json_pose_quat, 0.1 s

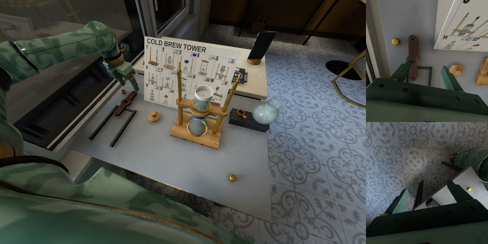R 477 -432 277, -1 -1 -100, -90 44 1, 98. L 519 438 121, 8 -1 -100, -10 -100 0, 75. Base. Head 22 57. Camera 190 27 510, 51 21 -84, 38 -92 0
{"right": {"position": [0.477, -0.432, 0.277], "rotation": [0.007, 0.528, -0.849, -0.002], "gripper": 0.098}, "left": {"position": [0.519, 0.438, 0.121], "rotation": [0.003, 0.998, -0.049, 0.039], "gripper": 0.075}, "base": [0.000, 0.000, 0.000], "head": [0.392, 0.988]}

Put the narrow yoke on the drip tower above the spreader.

{"left": {"position": [0.506, 0.464, 0.095], "rotation": [0.001, 1.000, -0.006, 0.019]}, "base": [0.000, 0.000, -0.001]}
